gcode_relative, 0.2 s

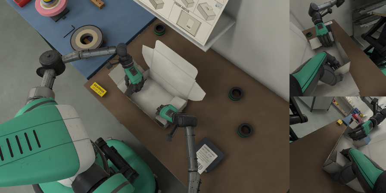R 457 -81 26, 1 4 -100, -7 100 4, 59, tips 16 17 124, 21 96 125, 4 87 126, -12 91 121, -27 98 106. L 443 159 64, -34 2 -94, -5 100 4, 19, tips 15 -28 124, 21 -61 126, 4 -62 125, -12 -63 122, -28 -75 109. Base. Camera 235 -327 1183, 19 33 -92, 71 -70 -11

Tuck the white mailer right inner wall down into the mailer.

T1 G91 G1 X0.0 Y0.0 Z0.0 A0.0 B0.0 C0.0 S44.4
T2 G91 G1 X-1.9 Y-0.6 Z0.1 A-0.2 B3.9 C-0.1 S11.6
T2 M100 (thumb) 0.0 -1.0 0.0
T2 M100 (index) 0.0 3.9 0.1
T2 M100 (middle) 0.0 3.2 0.1
T2 M100 (ring) 0.0 3.2 0.1
T2 M100 (little) -0.1 2.3 0.0
